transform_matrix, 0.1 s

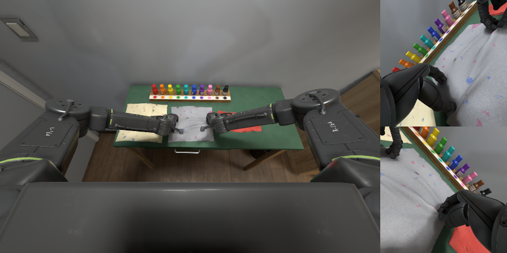R 492 -107 813, 0 0 -100, 99 12 0, 0, tips 14 40 101, 20 49 105, 5 47 104, -8 36 47, -18 35 42. L 485 87 813, 2 0 -100, -99 17 -2, 50, tips 13 -6 104, 20 -69 106, 5 -68 106, -8 -33 55, -18 -33 50. Base. Head 0 62. Camera 117 0 1493, 47 0 -88, 0 -100 0
right matrix: -0.118 0.993 -0.004 0.492 0.993 0.118 0.002 -0.107 0.003 -0.004 -1.000 0.813; gripper: 0.000; thumb: 0.014 0.040 0.101; index: 0.020 0.049 0.105; middle: 0.005 0.047 0.104; ring: -0.008 0.036 0.047; little: -0.018 0.035 0.042
left matrix: -0.169 -0.985 0.018 0.485 -0.986 0.169 -0.002 0.087 -0.001 -0.018 -1.000 0.813; gripper: 0.050; thumb: 0.013 -0.006 0.104; index: 0.020 -0.069 0.106; middle: 0.005 -0.068 0.106; ring: -0.008 -0.033 0.055; little: -0.018 -0.033 0.050
base: 0.000 0.000 0.000
head: 0.002 1.082

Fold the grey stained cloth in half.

right matrix: -0.118 0.993 -0.005 0.492 0.993 0.118 0.002 -0.107 0.002 -0.004 -1.000 0.813; thumb: 0.014 0.047 0.098; index: 0.019 0.043 0.102; middle: 0.004 0.043 0.102; ring: -0.009 0.035 0.047; little: -0.018 0.034 0.043
left matrix: -0.171 -0.985 0.022 0.486 -0.985 0.171 -0.002 0.087 -0.002 -0.022 -1.000 0.810; gripper: 0.029; thumb: 0.014 -0.023 0.102; index: 0.019 -0.061 0.105; middle: 0.005 -0.060 0.104; ring: -0.008 -0.033 0.053; little: -0.018 -0.033 0.048
head: 0.001 1.082
